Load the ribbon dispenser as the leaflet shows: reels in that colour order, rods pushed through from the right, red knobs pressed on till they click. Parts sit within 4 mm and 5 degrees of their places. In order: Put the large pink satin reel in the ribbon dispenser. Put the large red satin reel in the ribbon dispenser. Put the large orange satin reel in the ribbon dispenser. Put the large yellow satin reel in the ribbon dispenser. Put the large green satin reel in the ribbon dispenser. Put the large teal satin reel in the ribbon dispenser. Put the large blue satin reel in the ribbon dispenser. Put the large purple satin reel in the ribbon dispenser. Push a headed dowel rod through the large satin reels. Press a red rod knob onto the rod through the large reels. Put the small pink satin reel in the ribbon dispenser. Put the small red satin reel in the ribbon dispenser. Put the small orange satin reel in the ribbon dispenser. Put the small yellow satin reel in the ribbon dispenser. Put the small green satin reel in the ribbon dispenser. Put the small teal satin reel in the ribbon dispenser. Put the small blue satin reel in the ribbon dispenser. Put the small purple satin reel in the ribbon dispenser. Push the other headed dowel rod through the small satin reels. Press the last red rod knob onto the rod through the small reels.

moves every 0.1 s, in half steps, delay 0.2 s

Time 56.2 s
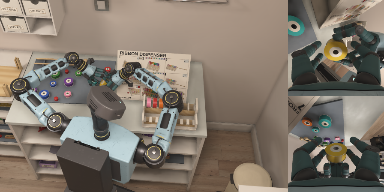C551 R456849552434574513480500402066t519459631i519541631m481534632r481466632e541804486 L450845554573567485566426487070t519543631i519457631m481457631r481543631e356812507

R555494486499498486500 L423476532509494514500
R587492480498496481500 L409494546512490521500
R613492475497496474500 L399514559516486529500
R629490472496494470500 L392528567519484533500
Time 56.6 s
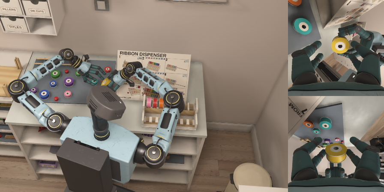C551 R459849552437576513481500402066t519459631i519541631m481534632r481466632e543803485 L441841557571569488567428486070t519543631i519457631m481457631r481543631e354812504

R638490470496494467500 L389536570521482535500
R641488470495494465500 L388540571522482536500
R642488469495494465500 L387540574522480536500
R642488469494492464500 L387542574523480538500
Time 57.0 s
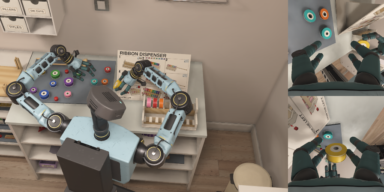C551 R475848549446584511483501402066t519459631i519541631m481534632r481466632e551799480 L427844566563578498577438486070t519543631i519457631m481457631r481543631e352813502

R644490468494492464500 L387542574523480538500
R644490468494492464500 L387542574523480538500e503496500
R644490468494494464500e528476462 L387540574523480538500
R644490468494494464500e527478463 L387540574522480539500
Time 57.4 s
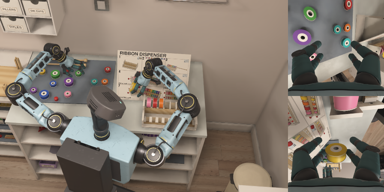C551 R500847544464593507487502401066t519459631i519541631m481534632r481466632e558795473 L407851579545588514589457488070t519543631i519457631m481457631r481543631e352814502

R644490468495494465500e525480464 L387540574522482539500
R640492469493494467500 L389542573523482538500
R634496471495494468500 L390542571523482538500
R613504475494496471500 L399542567522482534500
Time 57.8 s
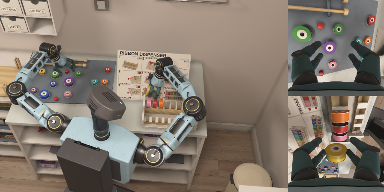C551 R522845539481598504490502400066t519459631i519541631m481534632r481466632e564791467 L389858591525593527597476494070t519543631i519457631m481457631r481543631e352813503

R587516480497496477500 L415544557520486530500
R558532486497498484500 L438540541515490524500
R534544491 L461534524510494515500
R516552495 L479524512
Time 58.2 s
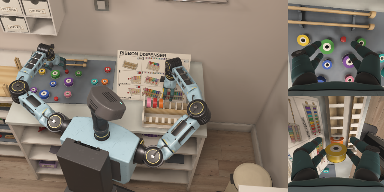C551 R541846535496600501493501400066t519459631i519541631m481534632r481466632e567791462 L373865602506592538600493501070t519543631i519457631m481457631r481543631e354814505

R507554496 L493512504504498505500
R502546496
R500536497
R500524497
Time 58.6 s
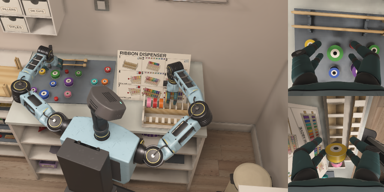C551 R545853535500600500494500400066t519459631i519541631m481534632r481466632e569793462 L367870606499591542600499504070t519543631i519457631m481457631r481543631e355814507

hold
R500506497
hold
hold
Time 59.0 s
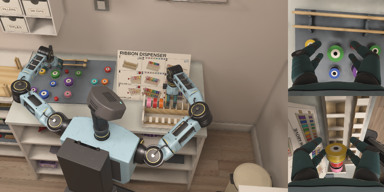C551 R545858535500600500494500400066t519459631i519541631m481534632r481466632e570795462 L367870606498591542600500504070t519543631i519457631m481457631r481543631e355814506

hold
R503508497 L499512498
R503520497 L499528498
R503532497 L499542498
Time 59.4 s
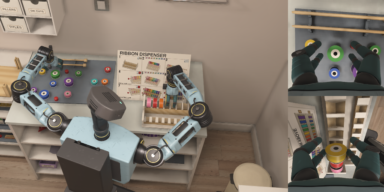C551 R545858535500600500494500400066t519459631i519541631m481534632r481466632e570795462 L367870606498591542600500504070t519543631i519457631m481457631r481543631e355814506

R503540497 L499548498
R502536496e499508506 L499544498
R500528497 L499536498
R500516497 L500524497
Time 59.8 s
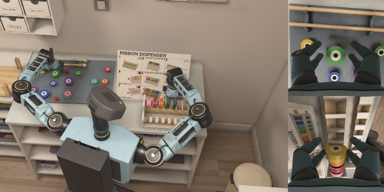C551 R545863535500600500494500400066t519459631i519541631m481534632r481466632e570797462 L367876606498591542600500504070t519543631i519457631m481457631r481543631e356816507

R500508497
hold
hold
hold
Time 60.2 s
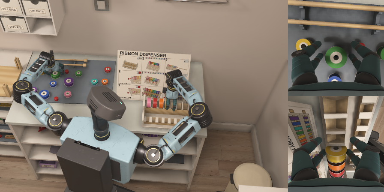C551 R545866535500600500494500400066t519459631i519541631m481534632r481466632e570797463 L367880606498591542600500504070t519543631i519457631m481457631r481543631e356817508

Rm500507500r500492500
Rm500512500r500485500
Rm500517499r500483499
Rm500509499r500490499
Rm500500499r500501500
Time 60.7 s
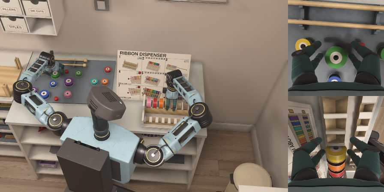C551 R545866535500600500494500400066t519459631i519541631m481538632r481461632e570797463 L367881606498591542600500504070t519543631i519457631m481457631r481543631e356817508

Rm500494500r500506500
hold
Rr500504500
hold
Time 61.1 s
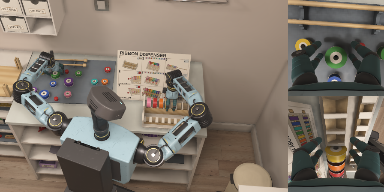C551 R545866535500600500494500400066t519459631i519541631m481544631r481456631e570797463 L367881606498591542600500504070t519543631i519457631m481457631r481543631e356817508

hold
Lm500509500r500491500
hold
Lm500509500r500491500
Lm500508500r500493500
Lm500508499r500493500
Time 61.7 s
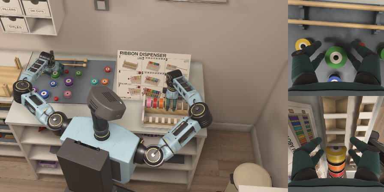C551 R545866535500600500494500400066t519459631i519541631m481542631r481458631e570797463 L367881606498591542600500504070t519543631i519457631m481462631r481538631e356817508

Lm500509499r500493500
hold
Lm500508499
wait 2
R500488497 L500486497
R499476498 L502474496
R487460500501500504500 L512456490500500497500
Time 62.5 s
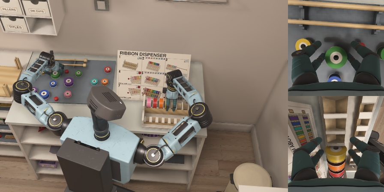C551 R545866535500600500494500400066t519459631i519541631m481542631r481458631e570797463 L367881606498591542600500504070t519543631i519457631m481466631r481535631e356817508

R470450504502500509500 L526442481499502493500
R441450510503502516500 L550438470500504484500
R415458515503504523500 L574440455497506477500
R391470522503506529500 L595446443497508471500
